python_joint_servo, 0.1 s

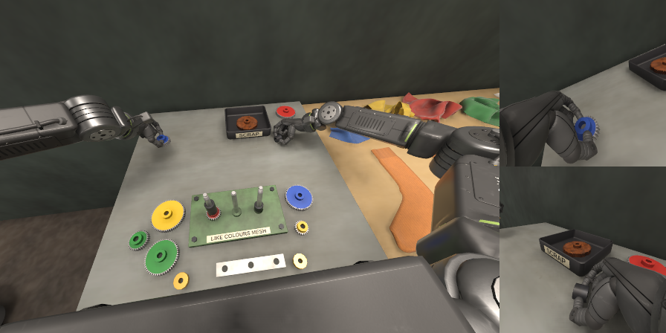R joints 81 56 -97 89 122 -33 3, 565 -176 6, -21 56 -80, 94 35 0, 10, tips 15 23 91, 15 54 92, 5 37 54, -8 34 49, -18 33 45. L joints 118 59 -124 117 63 -48 86, 540 210 81, 5 -29 -96, -98 -17 0, 12, tips 16 -22 91, 15 -55 92, 6 -38 53, -9 -36 47, -18 -35 43. Torso joints 612. Base. Camera 127 -10 453, 59 -8 -80, -14 -99 0
right.servo_j([1.407, 0.981, -1.687, 1.550, 2.121, -0.583, 0.047])
right.gripper.move(0.010)
right.move_thumb(0.015, 0.023, 0.091)
right.move_index(0.015, 0.054, 0.092)
right.move_middle(0.005, 0.037, 0.054)
right.move_ring(-0.008, 0.034, 0.049)
right.move_little(-0.018, 0.033, 0.045)
left.servo_j([2.051, 1.032, -2.169, 2.039, 1.099, -0.841, 1.496])
left.gripper.move(0.012)
left.move_thumb(0.016, -0.022, 0.091)
left.move_index(0.015, -0.055, 0.092)
left.move_middle(0.006, -0.038, 0.053)
left.move_ring(-0.009, -0.036, 0.047)
left.move_little(-0.018, -0.035, 0.043)
torso.move(0.612)
base.move(0.000, 0.000, 0.000)

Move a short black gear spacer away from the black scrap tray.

right.servo_j([1.426, 1.006, -1.690, 1.584, 2.109, -0.591, 0.070])
right.gripper.move(0.000)
right.move_thumb(0.015, 0.035, 0.086)
right.move_index(0.017, 0.041, 0.086)
right.move_middle(0.005, 0.037, 0.053)
right.move_ring(-0.008, 0.035, 0.048)
right.move_little(-0.017, 0.033, 0.044)
left.servo_j([2.053, 1.033, -2.168, 2.040, 1.099, -0.842, 1.496])
left.gripper.move(0.000)
left.move_thumb(0.017, -0.036, 0.085)
left.move_index(0.017, -0.041, 0.084)
left.move_little(-0.018, -0.036, 0.043)
